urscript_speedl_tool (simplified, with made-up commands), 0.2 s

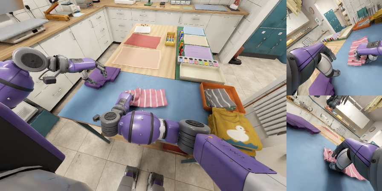R -95 470 304, 9 90 43, 19 -44 88, 22, tips 15 28 124, 21 65 125, 4 65 125, -13 66 122. L -215 328 347, 20 97 17, -74 26 -62, 40, tips 15 -19 124, 21 -74 125, 4 -74 125, -13 -75 122. Base. Camera 500, 0 80 60, 100 0 0

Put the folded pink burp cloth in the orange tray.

right: speedl(in_tool([0.001, -0.018, -0.014, 0.08, 0.01, 0.00]), a=5)
right: rq_move(197)
right: set_thumb([0.000, 0.000, 0.000])
right: set_index([0.000, 0.000, 0.000])
right: set_middle([0.000, 0.000, 0.000])
right: set_ring([0.000, 0.000, 0.000])
left: speedl(in_tool([0.000, 0.000, 0.000, 0.00, 0.00, 0.00]), a=5)
left: rq_move(148)
left: set_thumb([0.000, 0.000, 0.000])
left: set_index([0.000, 0.000, 0.000])
left: set_middle([0.000, 0.000, 0.000])
left: set_ring([0.000, 0.000, 0.000])
set_base([0.000, 0.000, 0.00])
